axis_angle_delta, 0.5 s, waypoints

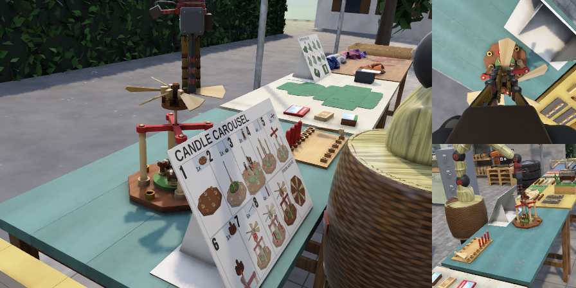R 548 -135 292, -2 -4 -100, -28 96 -4, 10. Base. Camera 352 740 500, 13 -92 -38, -99 -16 5

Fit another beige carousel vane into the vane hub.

position: 0.0 0.0 -0.1; rotation: 0.64 0.77 0.05 0.5; gripper: 2.5
base: 0.0 0.0 0.0
